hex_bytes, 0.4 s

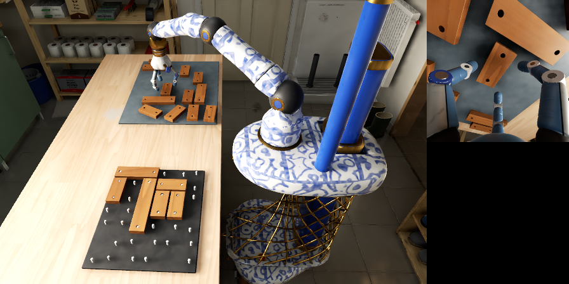R -243 768 1236, 0 100 0, -100 0 4, 79, tips 0 -49 147, 41 24 146, -41 24 146. Base. Camera 822, -1 68 73, 100 1 0

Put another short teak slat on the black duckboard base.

7F681390C8028027E37DF80084C8047C37D87FE8397D17FF800800800
